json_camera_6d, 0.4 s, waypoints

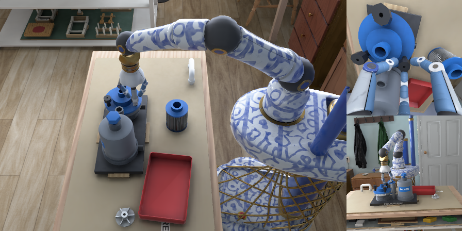R -145 -70 1222, -1 62 78, 94 27 -20, 32, tips 0 -24 147, 21 12 147, -21 12 147. Base. Camera 1874, 0 -62 -78
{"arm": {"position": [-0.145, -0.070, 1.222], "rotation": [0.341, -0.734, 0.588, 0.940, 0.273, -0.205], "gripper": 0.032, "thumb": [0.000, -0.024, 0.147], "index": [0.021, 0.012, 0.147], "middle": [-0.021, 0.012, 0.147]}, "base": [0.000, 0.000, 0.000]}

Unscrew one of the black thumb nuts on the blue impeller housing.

{"arm": {"position": [-0.144, -0.069, 1.224], "rotation": [0.201, -0.765, 0.612, 0.980, 0.163, -0.118], "gripper": 0.010, "thumb": [0.000, -0.015, 0.145], "index": [0.013, 0.008, 0.145], "middle": [-0.013, 0.007, 0.145]}, "base": [0.000, 0.000, 0.000]}
